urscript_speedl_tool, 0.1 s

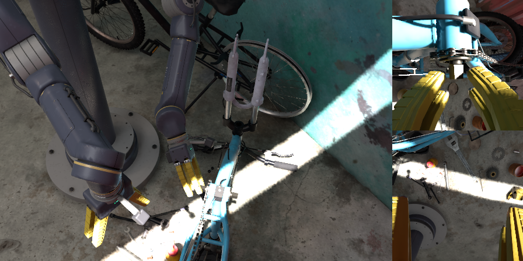R -181 859 400, 0 100 0, -70 0 -71, 110. L 1 1062 588, 33 66 -67, -15 -67 -73, 27. Camera 1597, 0 79 61, 100 0 0

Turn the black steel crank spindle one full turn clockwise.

speedl(in_tool([0.000, 0.000, 0.000, 0.00, 0.00, 0.00]), a=5) # right
rq_move(0) # right
speedl(in_tool([-0.005, 0.012, -0.006, -0.56, -0.09, -0.58]), a=5) # left
rq_move(197) # left
